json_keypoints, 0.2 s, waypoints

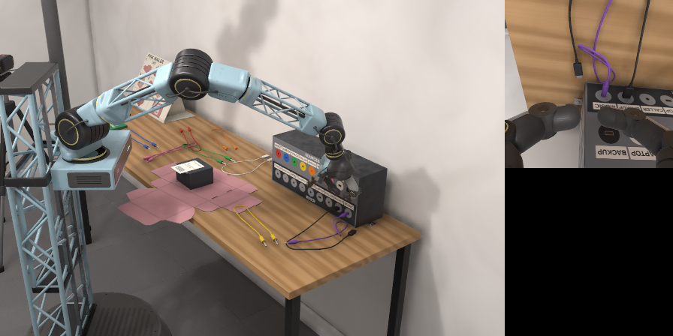R 934 -103 161, 22 22 -95, -64 77 3, 17, tips 0 -21 157, 30 124 157, 0 19 160, -30 119 162. Base. Camera 611 -1929 1112, 1 91 -42, 100 -1 0
{"arm": {"points": [908.0, -129.7, 275.4, 945.8, -117.1, 160.8, 922.4, -88.9, 162.0], "thumb": [0.0, -20.7, 157.1], "index": [30.3, 124.0, 157.5], "middle": [0.0, 19.2, 160.3], "ring": [-30.3, 118.8, 161.7]}, "base": [0.0, 0.0, 0.000]}

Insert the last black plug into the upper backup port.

{"arm": {"points": [926.1, -143.5, 249.8, 956.3, -132.3, 132.7, 931.9, -104.1, 135.0], "thumb": [0.0, -21.1, 157.5], "index": [30.3, 124.4, 157.1], "middle": [0.0, 19.0, 160.2], "ring": [-30.3, 124.6, 156.8]}, "base": [-0.1, 0.0, 0.000]}
